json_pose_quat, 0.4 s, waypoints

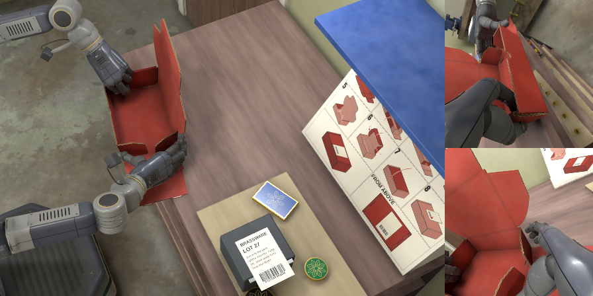R 473 -84 802, 16 89 -42, 98 -18 -2, 96, tips 15 -33 109, 21 125 111, 4 122 115, -12 118 115, -29 116 93. L 482 126 789, 39 8 -92, -6 100 7, 3, tips 11 -32 124, 24 -48 124, 9 -51 124, -10 -44 56, -22 -42 51. Base. Camera 320 -788 1878, 24 48 -84, 90 -44 0
{"right": {"position": [0.473, -0.084, 0.802], "rotation": [0.349, -0.650, -0.537, -0.409], "gripper": 0.096, "thumb": [0.015, -0.033, 0.109], "index": [0.021, 0.125, 0.111], "middle": [0.004, 0.122, 0.115], "ring": [-0.012, 0.118, 0.115], "little": [-0.029, 0.116, 0.093]}, "left": {"position": [0.482, 0.126, 0.789], "rotation": [0.201, -0.020, 0.979, 0.038], "gripper": 0.003, "thumb": [0.011, -0.032, 0.124], "index": [0.024, -0.048, 0.124], "middle": [0.009, -0.051, 0.124], "ring": [-0.010, -0.044, 0.056], "little": [-0.022, -0.042, 0.051]}, "base": [0.000, 0.000, 0.000]}

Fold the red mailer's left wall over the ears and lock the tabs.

{"right": {"position": [0.463, -0.104, 0.811], "rotation": [0.331, -0.657, -0.537, -0.413], "thumb": [0.015, -0.026, 0.115], "index": [0.021, 0.115, 0.118], "middle": [0.004, 0.114, 0.121], "ring": [-0.013, 0.109, 0.120], "little": [-0.028, 0.107, 0.100]}, "left": {"position": [0.482, 0.125, 0.787], "rotation": [0.201, -0.020, 0.979, 0.039], "gripper": 0.000, "thumb": [0.019, -0.067, 0.108], "index": [0.018, -0.032, 0.115], "middle": [0.004, -0.039, 0.117]}}
